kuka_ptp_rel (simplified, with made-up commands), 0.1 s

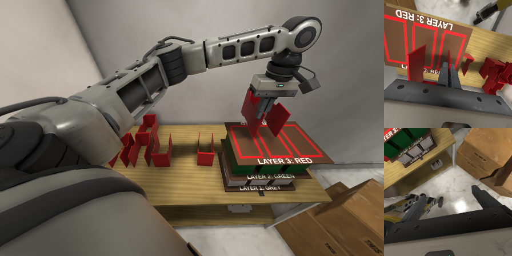R joints 113 114 -84 141 -78 92 -172, 267 -362 404, 36 14 -92, 36 -93 0, 110. L joints 94 20 -80 76 91 -102 -85, 506 81 386, -1 0 -100, -63 78 0, 3. Torso joints 478. Base. Head 38 43. Camera 105 51 636, 58 45 -68, 62 -79 0

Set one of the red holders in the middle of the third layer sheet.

R: PTP_REL {A1 -0.03, A2 -0.08, A3 -0.04, A4 -0.04, A5 -0.04, A6 -0.04, A7 0.03}
L: PTP_REL {A1 0.01, A2 -3.62, A3 -0.11, A4 -3.84, A5 -0.62, A6 0.31, A7 -0.28}
L: GRIP(0.0)
